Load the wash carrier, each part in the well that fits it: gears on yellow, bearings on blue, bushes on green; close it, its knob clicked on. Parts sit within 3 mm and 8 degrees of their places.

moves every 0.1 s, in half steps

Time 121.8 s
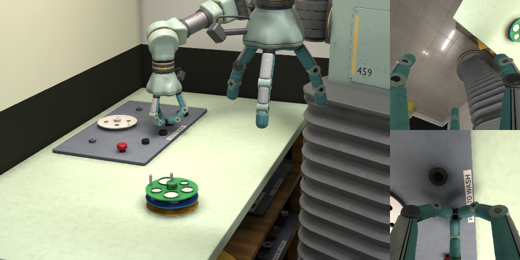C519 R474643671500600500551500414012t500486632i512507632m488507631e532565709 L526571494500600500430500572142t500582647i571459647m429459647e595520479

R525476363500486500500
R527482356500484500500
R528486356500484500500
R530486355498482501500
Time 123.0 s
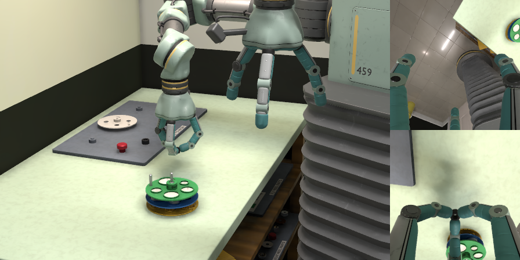C519 R485637603500600500574500432012t500486632i512507632m488507631e489563674 L526571494500600500430500572142t500582647i571459647m429459647e595520479

R528486356498482501500t500505497m506495496
R527486358500484500500
R526490372500486500500
R524494389500488500500
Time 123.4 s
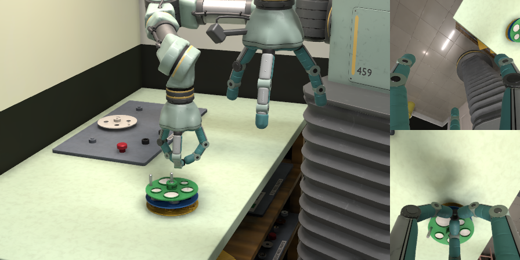C519 R488636581500600501579501439012t500486632i512507632m488506632e478560651 L526571493500600500430500572142t500582647i571459647m429459647e595520479

R517500419
R512506447
R509506471
R506504487498498501500
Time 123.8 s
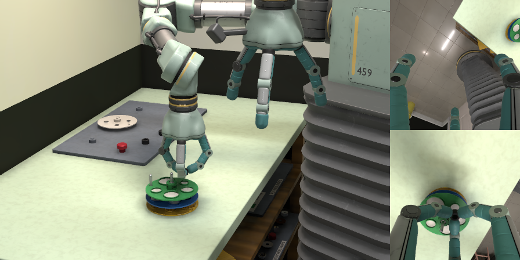C519 R489637572500600501581501441012t500486632i512507632m488506632e476561639 L526571494500600500430500572142t500582647i571459647m429459647e595520479

hold
hold
hold
R502502499
R502508499
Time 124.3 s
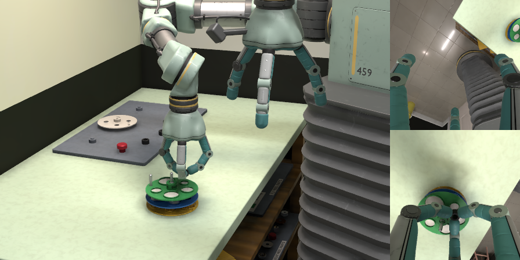C519 R489637572500600500581500442012t500486632i512507632m488506632e475561639 L526571494500600500430500572142t500582647i571459647m429459647e594520479

R500514500
R503518501
R503516501
R503512501t500504498i495496497m505497498
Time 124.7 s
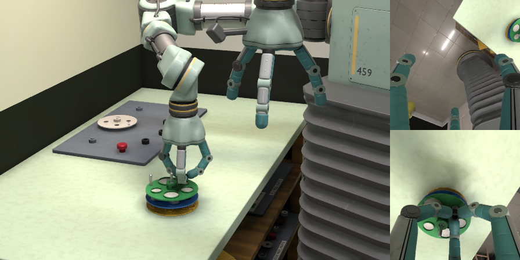C519 R489640572500600500581500442012t500486632i512507632m488506632e475563638 L526571494500600500430500572142t500582647i571459647m429459647e595520479

R502508499t500501499i498499499m502499499
Rt500499500i501500500m499500500
Rt500498500i502501500m498501500
Rt500497500i503502500m497502500
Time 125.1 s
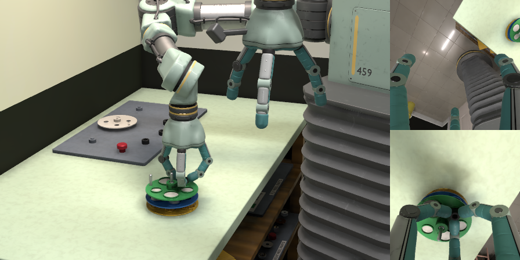C519 R489641572500600500581500442015t500485633i513508632m486507632e475563638 L526571494500600500430500572142t500582647i571459647m429459647e594520479

R503498501m498501499
R503496501t500498500
R503486501t500498500i501501500m499501500
R502472506e499482503
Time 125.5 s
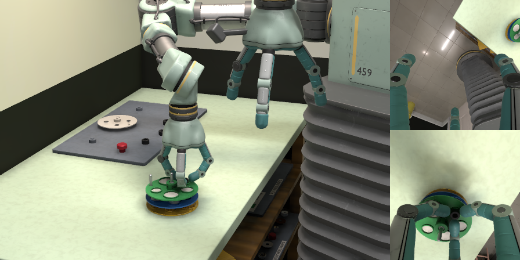C519 R489641572500600500581500442020t500482632i515509632m484508631e475563638 L526571494500600500430500572142t500582647i571459647m429459647e594520479

R495454521i501500500e504472524
R487442545e510468552
R476448579500496500500m500501501e520474591
R465464608500492500500t500498500i502501500m498502501
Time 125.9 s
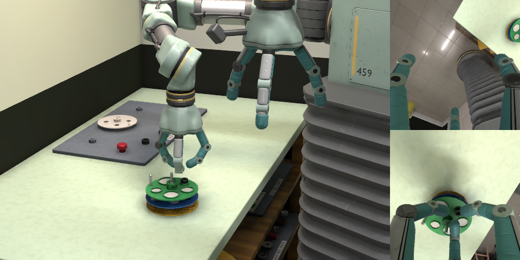C519 R487634577499600500581500442021t500481632i516509632m484509632e477559645 L526572493500600500430500572142t500582647i571459647m429459647e595521479

R457486628500486500500
R454504636502484499500
R454514636502482499500
R454520636502482499500
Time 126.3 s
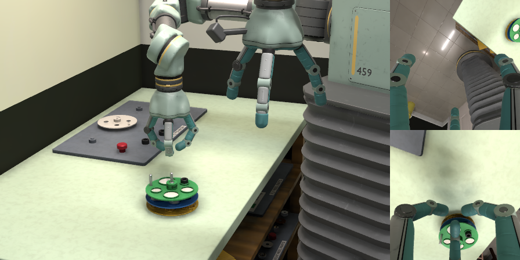C519 R481633595500600500585500447025t500479633i518510632m482510633e485560667 L526571494500600500430500572142t500582647i571459647m429459647e594520479

R454520638500480500500
R454522638500480500500
R455522640501480502500
R453522640501480502500
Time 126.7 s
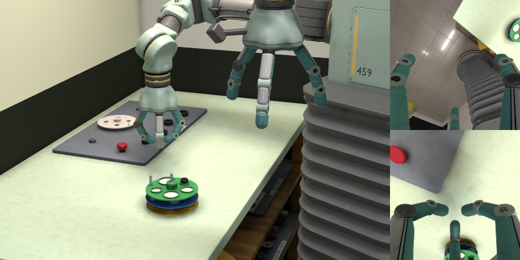C519 R473637619501600500591499458025t500479633i518510632m482510633e497563684 L526571494500600500430500572142t500582647i571459647m429459647e595521479

R452520639501480502500
R454518636501482502500e566518559
R460518623503484501500
R464514607502486499500
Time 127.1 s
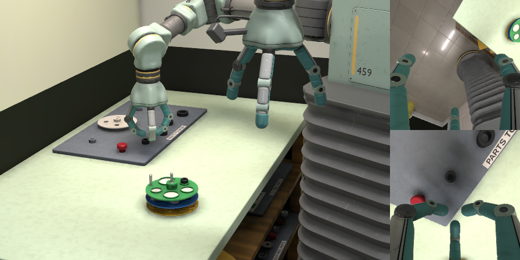C519 R466640640500600500594500467025t500479633i518510632m482510633e508566695 L526571494500600500430500572142t500582647i571459647m429459647e595521479

R474510582
R484506557500492500500
R493502532
hold
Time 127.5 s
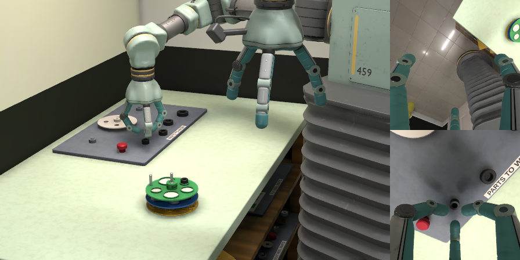C519 R462642651501600500596499471025t500479633i518510632m482510633e513566698 L526571494500600500430500572142t500582647i571459647m429459647e595521479

hold
hold
hold
R502506499
R502514499
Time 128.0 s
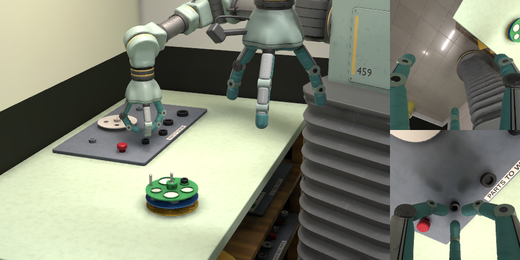C519 R462643652500600500596500472025t500479633i518510632m482510633e513566698 L526571494500600500430500572142t500582647i571459647m429459647e595521479

R502522499
R502526499
R504526501
R504522501t500505500i497498500m504498500
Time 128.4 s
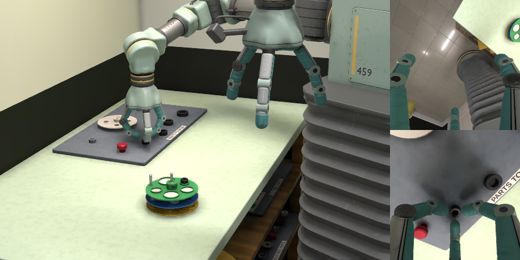C519 R462647652500600500596500472025t500479633i518510632m482510633e512566697 L526571494500600500430500572142t500582647i571459647m429459647e595521479

R502516499t500506500i496498500m505497500
R502510499i496498500
Rt500501500i496498500
Rt500500499i498499499m502498498
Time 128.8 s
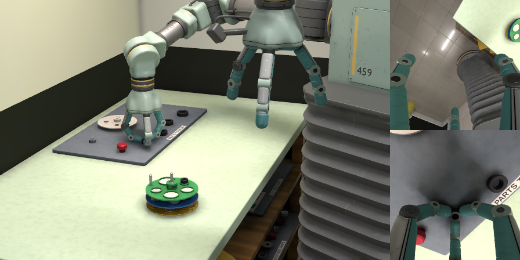C519 R462649652500600500596500472017t500484633i515508633m486509633e511566697 L526571494500600500430500572142t500582647i571459647m429459647e595521479

Rt500502498i496498497m505497496
R503498501t500505497i493496495m508495495
R503488497m508495495
R504474488
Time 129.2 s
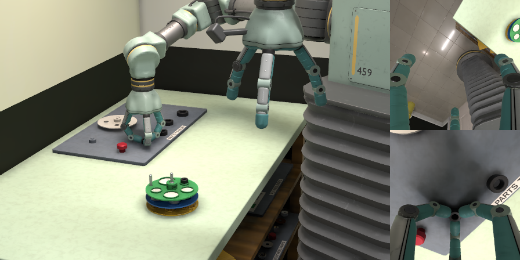C519 R462649652500600500596500472016t500484631i514508632m486508632e511566697 L526571494500600500430500572142t500582647i571459647m429459647e594521479

R510464458500498500500t500504498i495497497m506496497
R515458424501494502500t500503499i496498498m504497498
R522458390500488500500
R524462368500484500500m505497497
